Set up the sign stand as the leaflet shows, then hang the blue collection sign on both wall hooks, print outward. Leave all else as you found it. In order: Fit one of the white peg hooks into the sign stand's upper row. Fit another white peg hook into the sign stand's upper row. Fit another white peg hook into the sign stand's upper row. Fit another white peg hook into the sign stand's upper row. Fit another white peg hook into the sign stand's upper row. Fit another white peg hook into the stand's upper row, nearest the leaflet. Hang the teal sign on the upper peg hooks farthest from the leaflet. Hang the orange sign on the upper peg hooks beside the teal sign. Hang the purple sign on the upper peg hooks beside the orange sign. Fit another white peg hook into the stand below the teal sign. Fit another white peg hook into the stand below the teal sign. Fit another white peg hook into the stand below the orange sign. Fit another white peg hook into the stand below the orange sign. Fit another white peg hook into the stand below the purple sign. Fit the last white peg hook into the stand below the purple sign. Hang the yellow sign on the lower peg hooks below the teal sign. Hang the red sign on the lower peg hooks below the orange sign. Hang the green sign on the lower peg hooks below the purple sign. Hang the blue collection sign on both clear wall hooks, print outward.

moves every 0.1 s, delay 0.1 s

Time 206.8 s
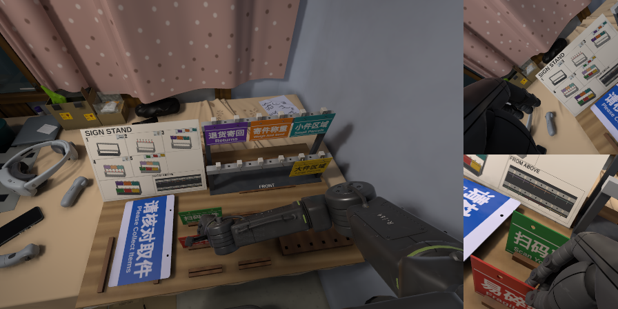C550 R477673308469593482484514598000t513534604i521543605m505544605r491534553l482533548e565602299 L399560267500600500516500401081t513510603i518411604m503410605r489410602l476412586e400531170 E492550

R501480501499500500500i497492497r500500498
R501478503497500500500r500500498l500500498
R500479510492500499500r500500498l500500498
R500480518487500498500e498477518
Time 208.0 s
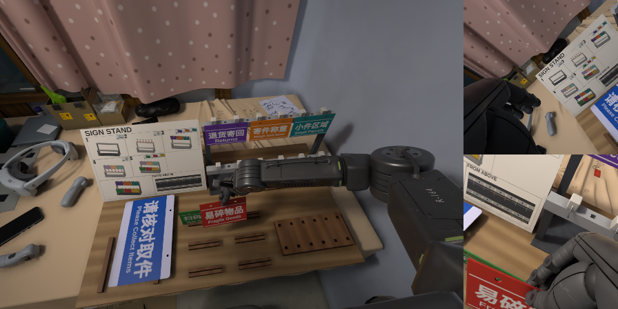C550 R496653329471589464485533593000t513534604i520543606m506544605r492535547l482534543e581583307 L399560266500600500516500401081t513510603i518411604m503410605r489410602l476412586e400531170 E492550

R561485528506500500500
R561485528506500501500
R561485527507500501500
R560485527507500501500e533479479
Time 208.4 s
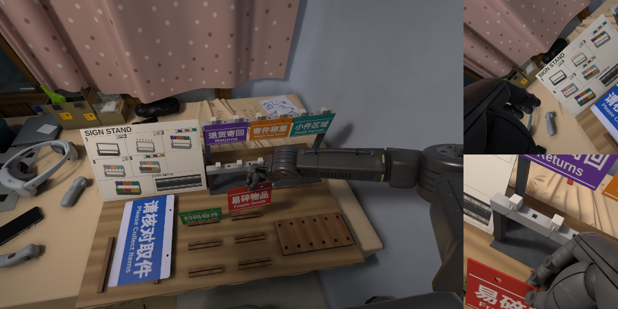C550 R518647340470591470485526595000t513534604i520543606m506544605r492535547l482534543e597575301 L399559266500600500516500401081t513510603i518411604m503410605r489410602l476412586e400531170 E492550

R555488525506500501500e525482483
R546493524506500501500e518486487
R533502524
R521510523
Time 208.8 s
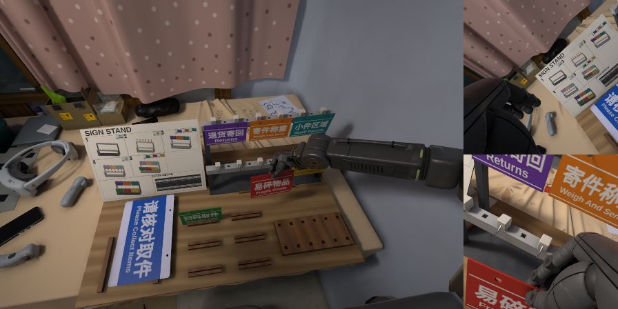C550 R536644350469592477484519597000t513534604i520543606m506544605r492535547l482534543e607569295 L399559267500600500516500401081t513510603i518411604m503410605r489410602l476412586e400531170 E492550

R511517522
R504521521
R500521518
R499519514
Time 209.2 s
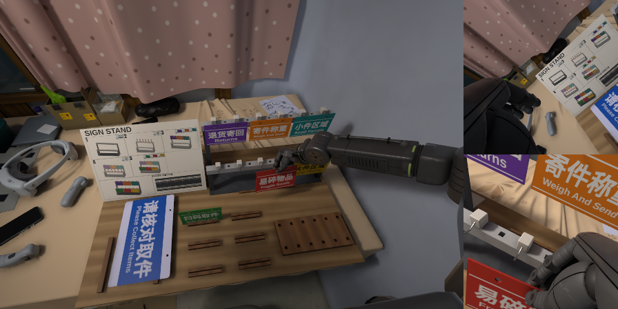C550 R539649357468592478484518597000t513534604i520543606m506544605r492535547l482534543e605570297 L399559267500600500516500401081t513510603i518411604m503410605r489410602l476412586e400531170 E492550

R499512508
hold
hold
hold
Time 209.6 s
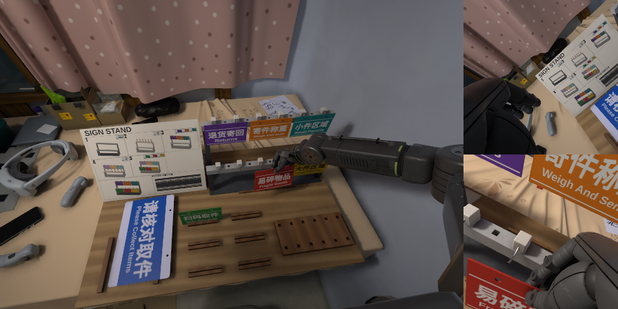C550 R539654361469592478484518597000t513534604i520543606m506544605r492535547l482534543e601573299 L399559266500600500516500401081t513510603i518411604m503410605r489410602l476412586e400531170 E492550

Rm498493496r500501499l500501500
hold
R500500499
R499500499
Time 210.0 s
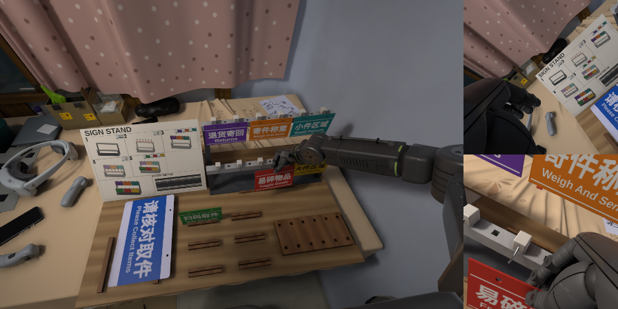C550 R539654361469592478485518597000t513534604i520543606m504544605r492536547l482535543e601573299 L399559266500600500516500401081t513510603i518411604m503410605r489410602l476412586e400531170 E492550

hold
hold
hold
R500499501
R500499503500502500500
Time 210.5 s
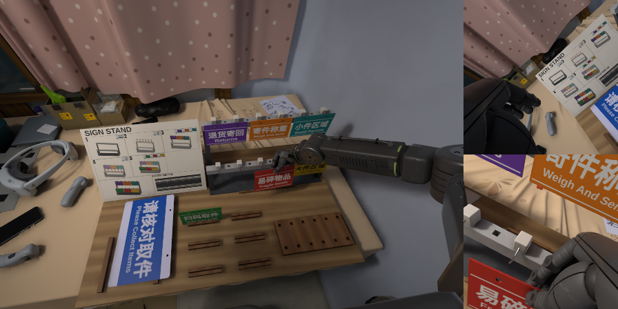C550 R539654361469592478485518597000t513534604i520543606m504544605r492536547l481535543e601573299 L399559266500600500516500401081t513510603i518411604m503410605r489410602l476412586e400531170 E492550

R500499505500503501500
R500500505500503501500
R499500505500503501500
R499499505
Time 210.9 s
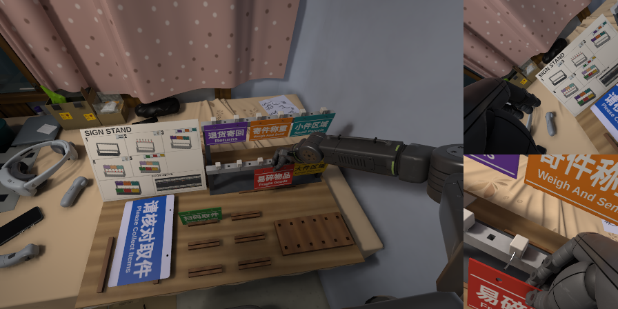C550 R539654363467592479487518598000t513534604i520543606m504544605r492536547l481535543e600574300 L399559266500600500516500401081t513510603i518411604m503410605r489410602l476412586e400531170 E492550

R499499505
R500500505
R500501505
R499502505
